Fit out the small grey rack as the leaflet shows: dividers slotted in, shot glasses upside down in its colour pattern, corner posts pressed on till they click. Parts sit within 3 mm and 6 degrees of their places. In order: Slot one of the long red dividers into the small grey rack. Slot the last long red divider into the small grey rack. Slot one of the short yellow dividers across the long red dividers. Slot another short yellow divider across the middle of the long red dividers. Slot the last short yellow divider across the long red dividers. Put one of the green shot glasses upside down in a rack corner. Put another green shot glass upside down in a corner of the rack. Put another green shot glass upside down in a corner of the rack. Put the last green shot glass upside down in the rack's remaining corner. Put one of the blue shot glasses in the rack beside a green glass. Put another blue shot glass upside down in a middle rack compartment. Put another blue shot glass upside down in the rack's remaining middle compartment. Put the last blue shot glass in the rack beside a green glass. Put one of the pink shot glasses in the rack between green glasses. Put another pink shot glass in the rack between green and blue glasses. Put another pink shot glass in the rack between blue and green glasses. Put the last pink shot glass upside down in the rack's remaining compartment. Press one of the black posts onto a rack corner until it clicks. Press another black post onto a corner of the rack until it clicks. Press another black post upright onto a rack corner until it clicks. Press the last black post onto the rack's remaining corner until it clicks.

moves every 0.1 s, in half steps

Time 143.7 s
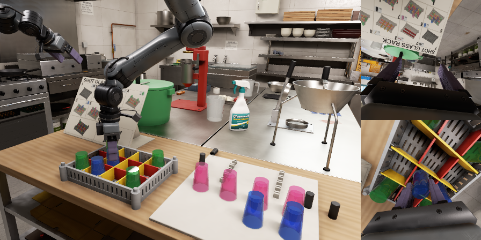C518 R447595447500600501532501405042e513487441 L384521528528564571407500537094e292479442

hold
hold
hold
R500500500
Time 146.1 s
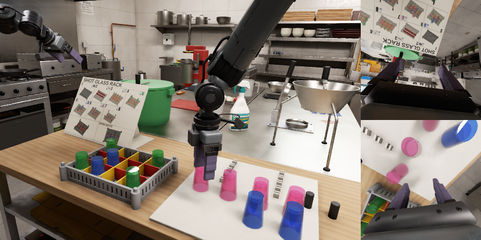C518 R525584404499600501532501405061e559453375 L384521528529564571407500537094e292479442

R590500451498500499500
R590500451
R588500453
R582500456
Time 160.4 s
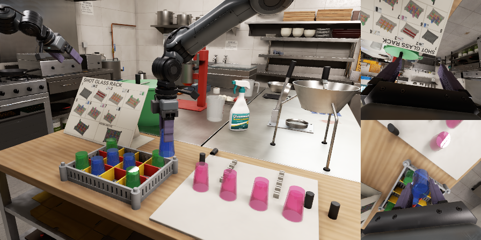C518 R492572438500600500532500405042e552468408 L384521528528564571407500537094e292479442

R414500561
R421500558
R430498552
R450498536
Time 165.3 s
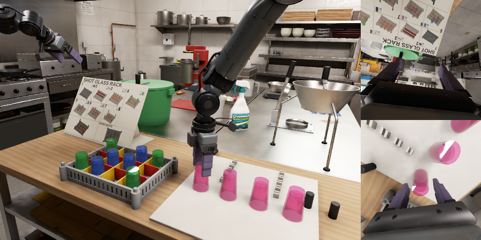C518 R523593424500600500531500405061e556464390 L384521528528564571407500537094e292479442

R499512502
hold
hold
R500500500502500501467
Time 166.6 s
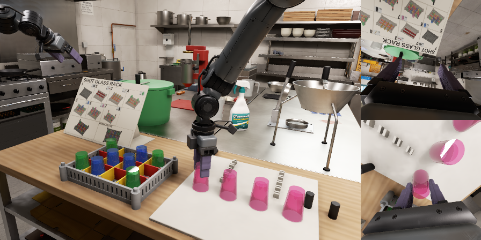C518 R523594425500600500531500405042e556465391 L384521528528564571407500537094e292479442

R500450500
R496422502
R482408505
R455422514
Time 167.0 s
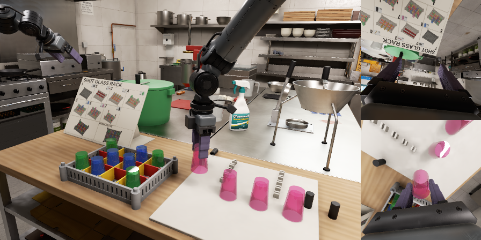C518 R520577425501600500531500405042e559457385 L384521528528564571407500537094e292479442

R427446524
R405472531e487526571
R400490532e477538590
R399498534e465546597
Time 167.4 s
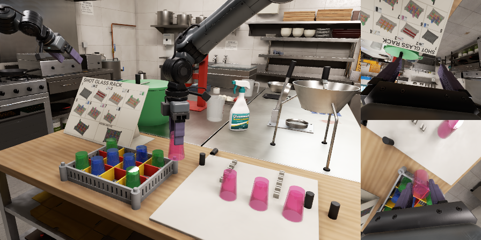C518 R500572432500600500531500405042e557462398 L384521528528564571407500537094e292479442

R397500533
R397502533
R399502534
R399500534
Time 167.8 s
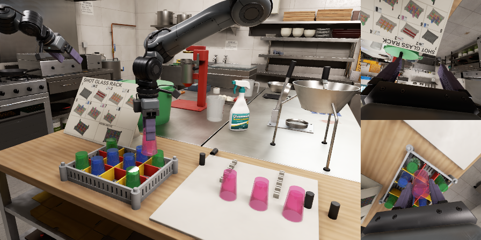C518 R477572440500600500531500405042e545473418 L384521528528564571407500537094e292479442

R397498533e421538587
R399500534e415532583
R399500534e408518585
R397498533e402502587
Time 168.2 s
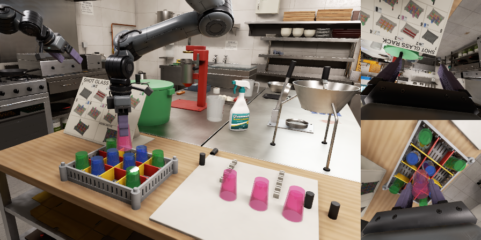C518 R455572447500600500531500405042e527480437 L384521528528564571407500537094e292479442

R400498532e399488584
R406500529e403490568
R418500527e410484556
R439498520e434484538
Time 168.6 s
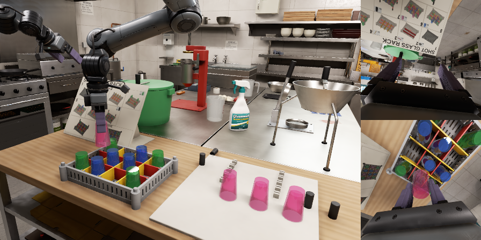C518 R435572454501600500531500405042e506477453 L384521528528564571407500537094e292479442

R461498515
R482500505
R494500501
hold
hold
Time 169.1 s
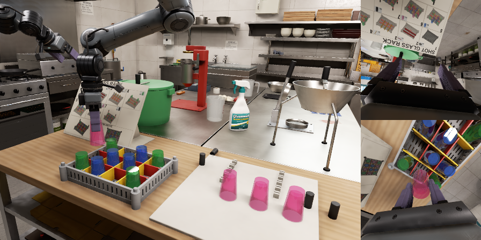C518 R432572455500600500531500405042e500477455 L384521528528564571407500537094e292479442

hold
R498520499
R498544499
R497566498
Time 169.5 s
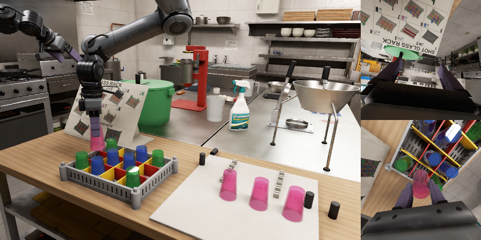C518 R432579455500600500531499405042e499479454 L384521528528564571407500537094e292479442

R498576499
R500570500
R500558500
R500540500
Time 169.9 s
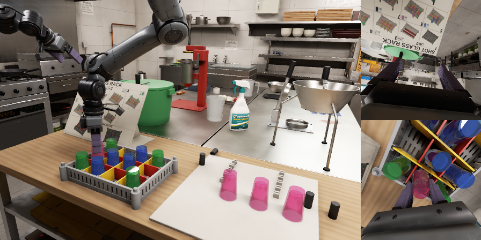C518 R431594455500600500531499405042e496486450 L384521528528564571407500537094e292479442

R500526500502500501516
R500512500
hold
hold
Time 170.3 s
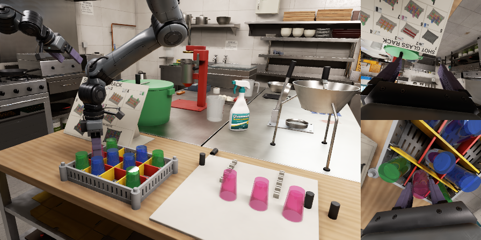C518 R431596455500600500531500405047e495487449 L384521528528564571407500537094e292479442

hold
hold
R502496501e498494506
R503476499e505484511
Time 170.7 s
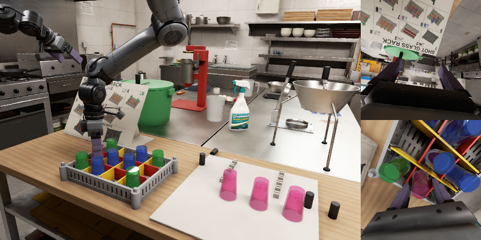C518 R432595455500600500531500405058e495487449 L384521528528564571407500537094e292479442

R509454497
R537446488
R568450477498500499503
R590470468
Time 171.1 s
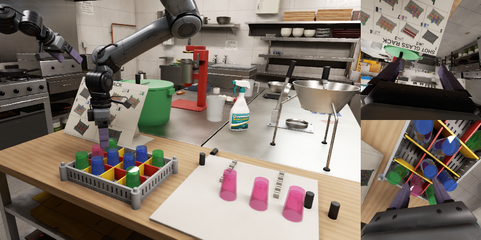C518 R442584451500600500531500405058e505481450 L384521528528564571407500537094e292479442

R600490465500500500500
R603500463e592472462
R602502464e590468458
R601500466e586468449
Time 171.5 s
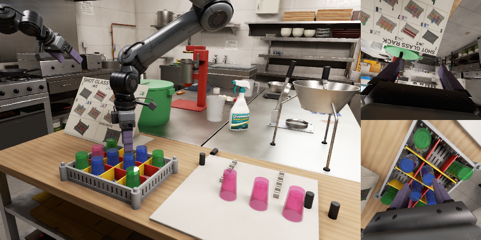C518 R464584443500600500531500405059e526475442 L384521528528564571407500537094e292479442

R602500464e589474430
R602500464e587478411
R602502462e582478401
R602500464e573474397
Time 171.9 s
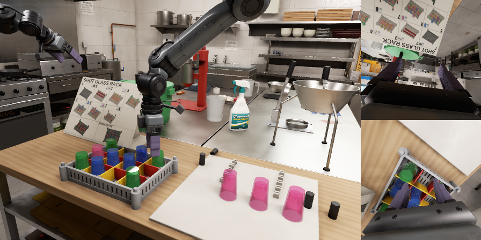C518 R486584435500600500531500405061e544469424 L384521528529564571407500537094e292479442

R602500464e561470399
R602500464e551468397
R602500464e542466400
R602500464
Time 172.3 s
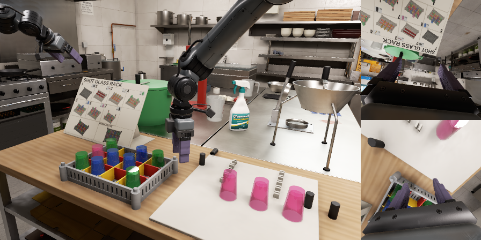C518 R509584427500600500531500405061e556462401 L384521528529564571407500537094e292479442

R601500466
R601500466
R600500465e510472427
R596500467
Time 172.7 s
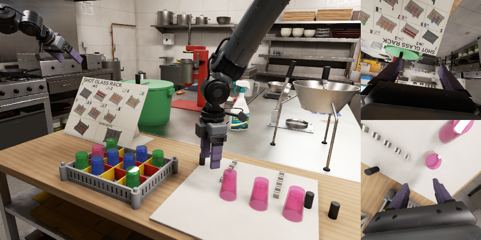C518 R531584419500600500531500405061e560455384 L384521528528564571407500537094e292479442

R585500470
R564500480
R539500488
R519500493
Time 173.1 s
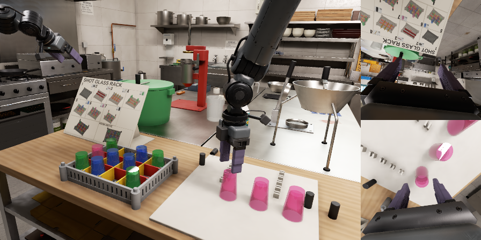C518 R543584415500600500531500405061e560451377 L384521528528564571407500537094e292479442

hold
hold
hold
hold
hold
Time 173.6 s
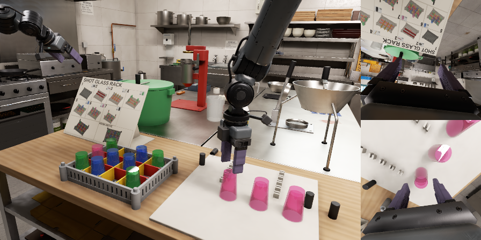C518 R543584415500600500531500405061e560451376 L384521528528564571407500537094e292479442

R498516499
R496530499499498502500
R494540498
R498542499500500500500
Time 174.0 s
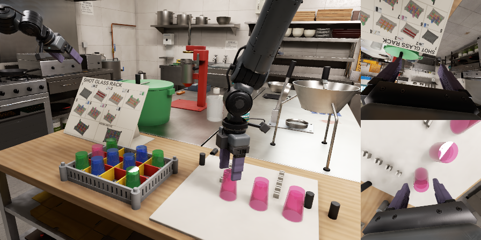C518 R543590415499600500532500405061e560454380 L384521528528564571407500537094e292479442

R500534500
R500524500
R500512500
hold
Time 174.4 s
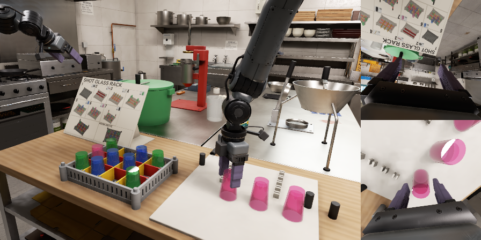C518 R543595415500600500532500405061e559458383 L384521528528564571407500537094e292479442

hold
R500500500500500500467
R500500500
hold
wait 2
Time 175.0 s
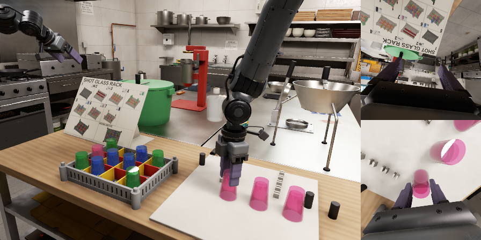C518 R543595415500600500532500405042e559458383 L384521528528564571407500537094e292479442

hold
R500486500
R500462500
R498434503
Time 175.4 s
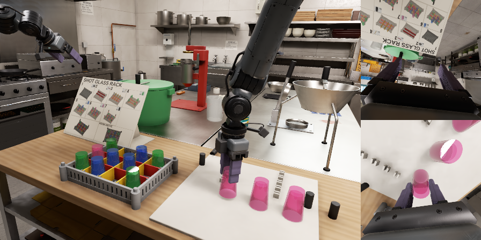C518 R542591415500600500532500405042e559456381 L384521528528564571407500537094e292479442

R489410505
R469412518
R440434533
R415462545e504504545
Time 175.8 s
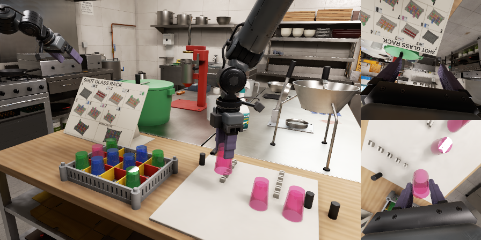C518 R536574418500600500532500405042e560448374 L384521528528564571407500537094e292479442

R405486550e500522577
R405496553
R401500552
R401500552
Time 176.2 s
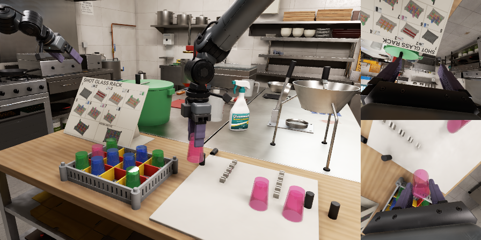C518 R515572430500600500532500405042e560454392 L384521528528564571407500537094e292479442

R403500553
R404500552
R402500551e452538605
R402500551e444534604
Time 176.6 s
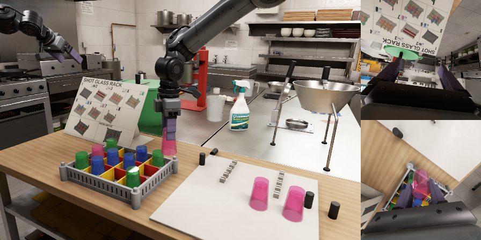C518 R493572441500600500532500405042e552464414 L384521528528564571407500537094e292479442

R404498552e435534596
R404498552e429530590
R404500552
R407500551
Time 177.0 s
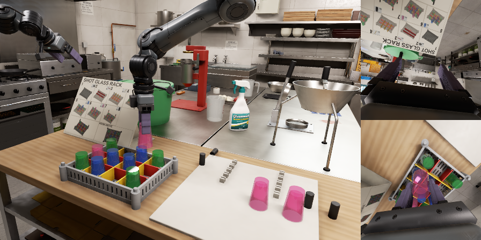C518 R472572453500600500532500405042e537471434 L384521528528564571407500537094e292479442

R410498546
R428498537
R452500526
R473500516
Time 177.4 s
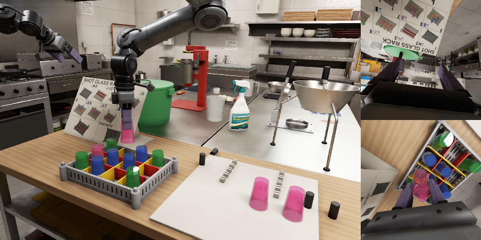C518 R456572461500600500532500405042e523475444 L384521528528564571407500537094e292479442

hold
R497498501
hold
hold
hold
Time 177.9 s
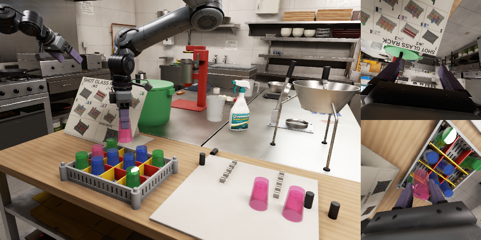C518 R455572462500600500532500405042e521475445 L384521528528564571407500537094e292479442

R499522502
R499546502
R500566500
R502576501e481530490
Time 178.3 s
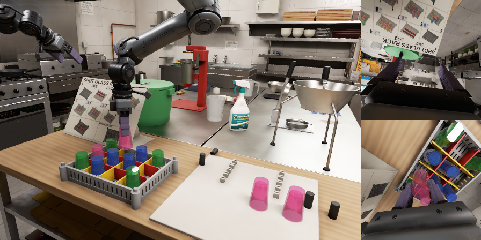C518 R455581462500600499532499405042e519479444 L384521528528564571407500537094e292479442

R500572500e478526493
R500560500
R502542501
R500526500503500499516
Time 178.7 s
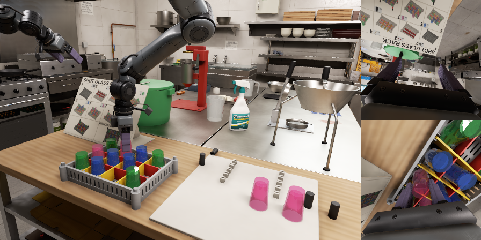C518 R455594462500600499532500405042e515484442 L384521528528564571407500537094e292479442

R500510500
R501502498500500500500
hold
R500496500
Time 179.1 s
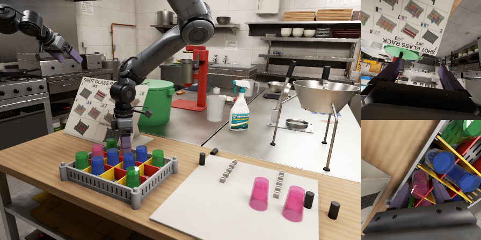C518 R455596462500600500532500405058e515485442 L384521528528564571407500537094e292479442

R500478500
R507458497
R532446485
R558448471500500500503
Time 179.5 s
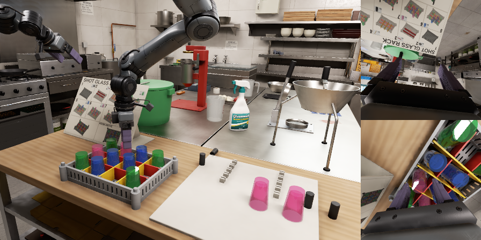C518 R457588461500600500532501405058e520481441 L384521528528564571407500537094e292479442

R577468460
R587490455e574470453
R592500451e572468445
R593500453
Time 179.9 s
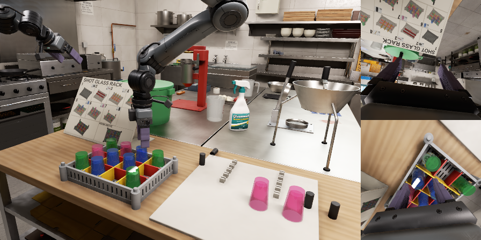C518 R476584451500600501532501405061e537474431 L384521528529564571407500537094e292479442

R591500452
R591500452
R591500452
R591500452
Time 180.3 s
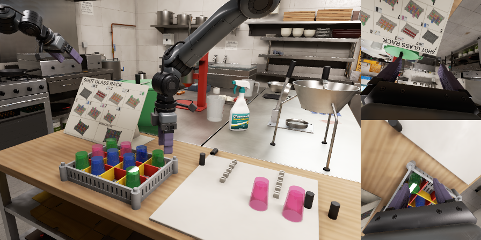C518 R496584441500600500532500405061e550467414 L384521528529564571407500537094e292479442

R591500452e539462430
R591500452
R590500454
R590500451498500499500
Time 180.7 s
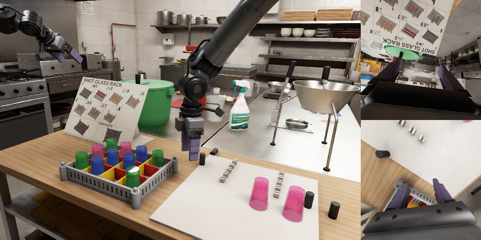C518 R516584430500600500532501405061e558459397 L384521528529564571407500537094e292479442

R591500452
R592500455e512474424
R593500453
R592500451
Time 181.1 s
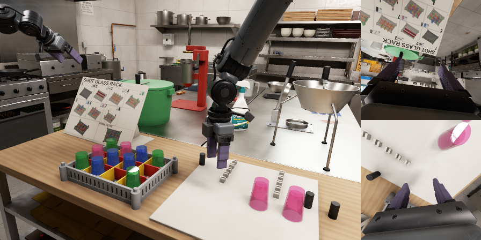C518 R536584419500600500532500405061e560453382 L384521528528564571407500537094e292479442

R590500454
R587500455
R583500457
R576500461
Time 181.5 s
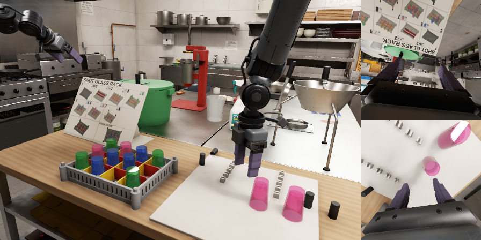C518 R555584409500600500532500405061e560449372 L384521528528564571407500537094e292479442

R555500471
R533500483
R515500491
R507500497
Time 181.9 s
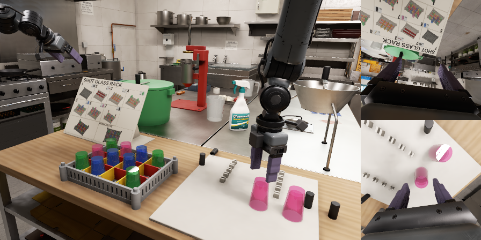C518 R563584405500600500532500405061e560448369 L384521528528564571407500537094e292479442

hold
hold
hold
R497514501500502500500
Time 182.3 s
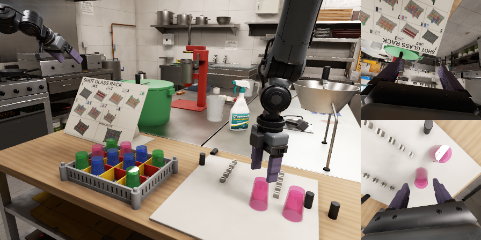C518 R564584405500600500532500405061e560448369 L384521528528564571407500537094e292479442

R494530498
R494540498
R498542499
R500534500
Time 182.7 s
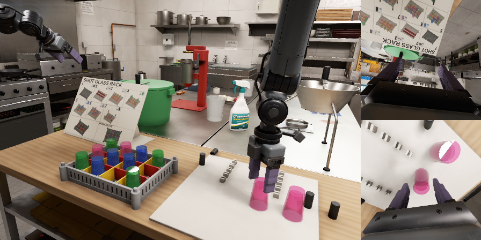C518 R563592405500600500531500405061e560453375 L384521528528564571407500537094e292479442

R500524500
R500512500
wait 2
R500500500500500500467
hold
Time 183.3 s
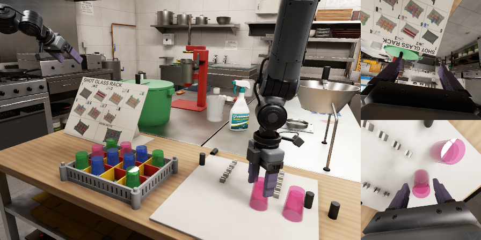C518 R563595405500600500531500405061e559455377 L384521528528564571407500537094e292479442

hold
hold
hold
hold
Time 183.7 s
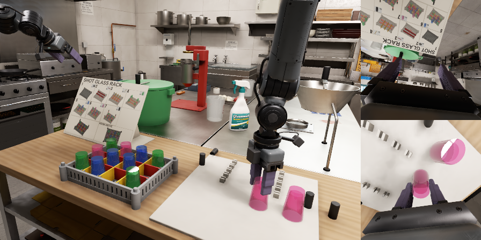C518 R563595405500600500531500405042e559455377 L384521528528564571407500537094e292479442

R500496500
R500476500
R500450500
R496420499
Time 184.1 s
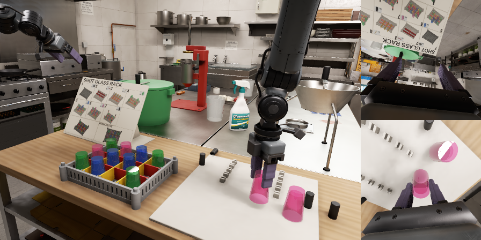C518 R562587405500600500531500405041e560451373 L384521528528564571407500537094e292479442

R480406501
R451422509
R421446515
R401474516
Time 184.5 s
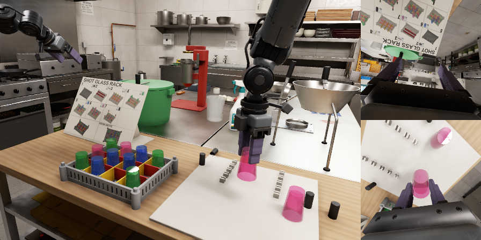C518 R550572407501600500531500405041e559443362 L384521528528564571407500537094e292479442

R395492517
R392500518
R392500518
R392500518
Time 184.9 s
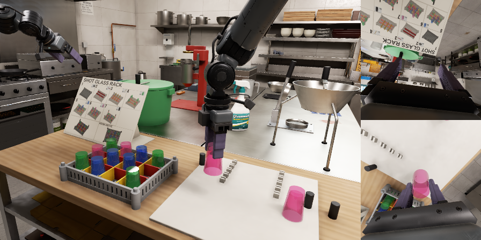C518 R526572411501600500531500405041e560447368 L384521528528564571407500537094e292479442

R392500518e504536560
R392500518e500540572
R394498519e495546580
R394500516e483558587
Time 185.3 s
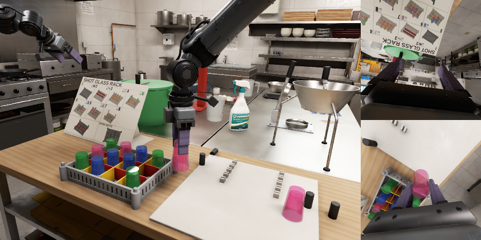C518 R503571415500600500531500405041e559456383 L384521528528564571407500537094e292479442

R392500518e476562594
R392500518e463566600
R394500519e449570603
R392500518e432572606
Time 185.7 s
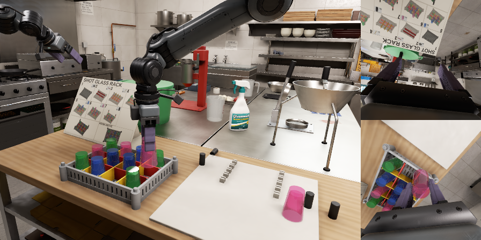C518 R479572419500600500531500405041e551471405 L384521528528564571407500537094e292479442

R395498517e420566603
R402498517500500500500e415558590
R411500516e415548578
R433500511e430526566
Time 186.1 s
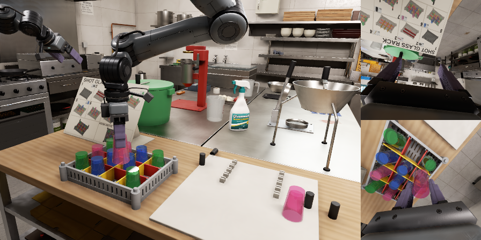C518 R459572423500600500531500405041e533484425 L384521528528564571407500537094e292479442

R457498507e452504555
R481498504e476496532
R494500501e493498510
Re502500501
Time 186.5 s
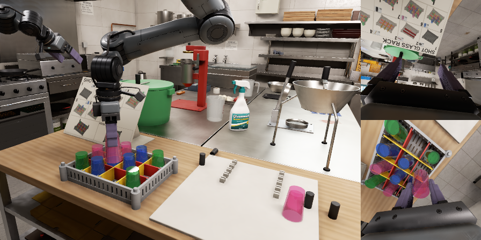C518 R455572423500600500531500405041e526484433 L384521528528564571407500537094e292479442

hold
hold
hold
R501522498
R501546498
